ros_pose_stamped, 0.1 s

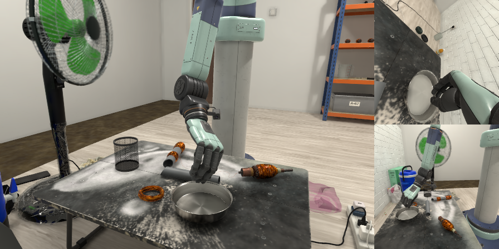R 493 -363 344, 13 -36 -92, 94 34 0, 3, tips 15 38 125, 21 56 126, 4 56 126, -12 56 122, -27 58 109. Camera 989 -577 622, -91 33 -26, 34 94 1
pose: {position: {x: 0.4934, y: -0.3628, z: 0.3441}, orientation: {x: 0.563, y: 0.802, z: -0.113, w: 0.162}}
gripper: {position: 0.0033}
thumb: {thumb_x: 0.0152, thumb_y: 0.0378, thumb_z: 0.1248}
index: {index_x: 0.0211, index_y: 0.0564, index_z: 0.1257}
middle: {middle_x: 0.0044, middle_y: 0.0557, middle_z: 0.1256}
ring: {ring_x: -0.0125, ring_y: 0.0563, ring_z: 0.1216}
little: {little_x: -0.0271, little_y: 0.0582, little_z: 0.1093}

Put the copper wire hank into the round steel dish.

pose: {position: {x: 0.4792, y: -0.3757, z: 0.3456}, orientation: {x: 0.563, y: 0.802, z: -0.113, w: 0.162}}
gripper: {position: 0.0349}
thumb: {thumb_x: 0.0153, thumb_y: 0.0211, thumb_z: 0.1247}
index: {index_x: 0.0211, index_y: 0.0724, index_z: 0.1257}
middle: {middle_x: 0.0044, middle_y: 0.0723, middle_z: 0.1256}
ring: {ring_x: -0.0125, ring_y: 0.0694, ring_z: 0.1216}
little: {little_x: -0.0271, little_y: 0.0709, little_z: 0.1093}
